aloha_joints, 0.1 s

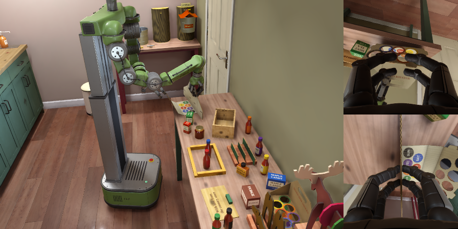R joints -21 14 41 59 131 148 -57, 527 17 955, -6 16 -98, -93 -38 -1, 0, tips 18 -4 145, 18 8 145, -18 7 146, -18 -5 146. L joints -70 -30 26 124 90 138 115, 300 14 946, 58 10 -81, -34 93 -13, 14, tips 18 15 131, 18 -16 131, -18 -16 131, -18 14 130. Torso joints 761. Base. Camera 567 -1768 1879, -10 85 -52, 99 9 -4
[-1.226, -0.527, 0.448, 2.162, 1.569, 2.411, 2.000, 0.11, 0.018, 0.015, 0.131, 0.018, -0.016, 0.131, -0.018, -0.016, 0.131, -0.018, 0.014, 0.130, -0.359, 0.242, 0.709, 1.028, 2.280, 2.584, -1.003, 0.00, 0.018, -0.004, 0.145, 0.018, 0.008, 0.145, -0.018, 0.007, 0.146, -0.018, -0.005, 0.146, 0.761, 0.000, 0.000, 0.000]

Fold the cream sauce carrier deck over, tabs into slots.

[-1.222, -0.493, 0.323, 2.144, 1.672, 2.249, 2.165, 0.11, 0.018, 0.014, 0.130, 0.018, -0.016, 0.131, -0.018, -0.015, 0.131, -0.018, 0.014, 0.130, -0.359, 0.241, 0.692, 1.032, 2.291, 2.568, -0.992, 0.00, 0.018, 0.022, 0.127, 0.018, -0.030, 0.117, -0.018, -0.033, 0.116, -0.018, 0.033, 0.116, 0.760, 0.000, 0.000, 0.000]
